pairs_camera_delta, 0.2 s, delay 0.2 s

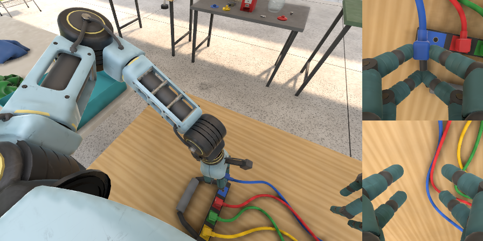R 397 204 383, 0 62 79, -77 50 -39, 42, tips 19 -29 131, 19 29 131, -19 29 131, -19 -29 131. L 116 166 496, 31 62 73, -34 78 -52, 10, tips 18 12 129, 19 -15 130, -19 -4 130, -19 4 130. Base. Camera 589, 0 -62 -79

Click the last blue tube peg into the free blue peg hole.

R: position x=+0 y=+0 z=+0 rotation rx=-0.1 ry=+0.0 rz=+0.0 grip=+1 thumb thumb_x=+0 thumb_y=+0 thumb_z=+0 index index_x=+0 index_y=+0 index_z=+0 middle middle_x=+0 middle_y=+0 middle_z=+0 ring ring_x=+0 ring_y=+0 ring_z=+0 | L: position x=+2 y=+24 z=+5 rotation rx=+0.5 ry=-1.9 rz=+0.2 grip=-10 thumb thumb_x=+0 thumb_y=-34 thumb_z=-24 index index_x=+0 index_y=+49 index_z=-51 middle middle_x=+0 middle_y=+46 middle_z=-55 ring ring_x=+0 ring_y=-46 ring_z=-55 | base forward=+0 left=+0 turn_left=+0.0
